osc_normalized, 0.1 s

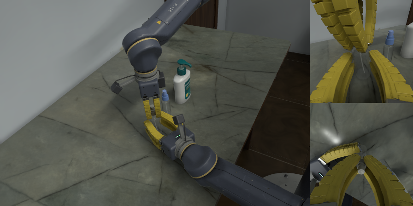R 647 124 858, 0 0 -100, 33 -94 0, 4. L 649 123 818, 73 -68 -6, -68 -73 0, 36. Camera 458 677 1410, 23 -72 -66, -97 -21 -12

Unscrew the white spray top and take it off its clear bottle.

[0.000, 0.000, 0.000, 0.001, 0.000, 0.306, 1.00, 0.000, 0.000, 0.000, 0.000, 0.000, 0.000, 0.94]
